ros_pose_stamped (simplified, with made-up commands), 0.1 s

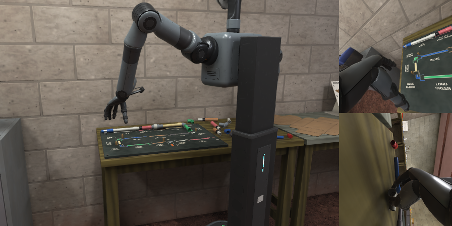R 137 -405 22, 2 71 -70, -97 19 15, 10, tips 17 27 123, 25 65 125, 6 44 71, -13 40 63. L 385 451 180, 0 1 -100, -99 -13 0, 96, tips 17 13 122, 29 -106 123, 6 -107 125, -18 -107 121. Base. Camera -882 1126 543, 76 -60 -23, -62 -78 0
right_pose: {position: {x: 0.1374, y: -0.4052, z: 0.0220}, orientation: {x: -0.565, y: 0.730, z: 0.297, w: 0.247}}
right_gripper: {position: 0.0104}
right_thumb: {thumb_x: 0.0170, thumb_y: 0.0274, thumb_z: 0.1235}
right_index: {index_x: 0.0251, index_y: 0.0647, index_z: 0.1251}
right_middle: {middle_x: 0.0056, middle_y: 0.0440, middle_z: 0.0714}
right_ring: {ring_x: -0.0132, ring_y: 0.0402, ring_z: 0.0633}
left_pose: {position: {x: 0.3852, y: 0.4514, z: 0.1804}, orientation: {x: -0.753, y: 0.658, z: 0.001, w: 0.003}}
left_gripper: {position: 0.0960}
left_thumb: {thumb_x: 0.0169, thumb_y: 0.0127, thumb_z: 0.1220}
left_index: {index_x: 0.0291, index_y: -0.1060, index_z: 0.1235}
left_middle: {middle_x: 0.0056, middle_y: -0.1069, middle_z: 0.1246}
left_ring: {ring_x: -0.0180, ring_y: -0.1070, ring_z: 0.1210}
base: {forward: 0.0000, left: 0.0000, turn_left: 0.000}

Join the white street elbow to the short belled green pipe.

right_pose: {position: {x: 0.1381, y: -0.4035, z: 0.0298}, orientation: {x: -0.565, y: 0.731, z: 0.295, w: 0.243}}
right_gripper: {position: 0.0000}
right_thumb: {thumb_x: 0.0175, thumb_y: 0.0330, thumb_z: 0.1226}
right_index: {index_x: 0.0251, index_y: 0.0591, index_z: 0.1240}
right_middle: {middle_x: 0.0056, middle_y: 0.0440, middle_z: 0.0693}
right_ring: {ring_x: -0.0132, ring_y: 0.0402, ring_z: 0.0610}
left_pose: {position: {x: 0.3853, y: 0.4514, z: 0.1804}, orientation: {x: -0.753, y: 0.658, z: 0.001, w: 0.003}}
base: {forward: -0.0002, left: 0.0000, turn_left: 0.000}
